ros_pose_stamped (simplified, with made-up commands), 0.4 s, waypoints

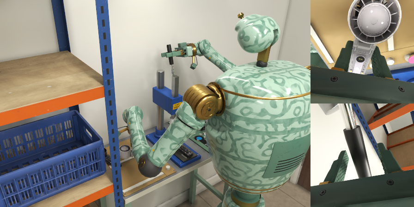R 544 142 479, 5 100 -6, -96 6 27, 55. L 370 375 71, -1 -5 -100, 95 -30 0, 34. Base. Camera -699 732 930, 81 -35 -47, -39 -92 0
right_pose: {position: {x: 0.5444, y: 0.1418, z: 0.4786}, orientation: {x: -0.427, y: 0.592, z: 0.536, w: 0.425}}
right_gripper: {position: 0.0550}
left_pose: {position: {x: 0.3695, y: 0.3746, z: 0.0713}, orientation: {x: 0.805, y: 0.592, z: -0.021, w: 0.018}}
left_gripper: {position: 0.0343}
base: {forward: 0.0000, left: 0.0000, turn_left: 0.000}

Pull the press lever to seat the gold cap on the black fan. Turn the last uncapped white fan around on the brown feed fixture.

right_pose: {position: {x: 0.5443, y: 0.1339, z: 0.4798}, orientation: {x: -0.425, y: 0.593, z: 0.534, w: 0.427}}
left_pose: {position: {x: 0.3474, y: 0.3649, z: 0.0713}, orientation: {x: 0.885, y: 0.463, z: -0.034, w: 0.018}}
left_gripper: {position: 0.0284}
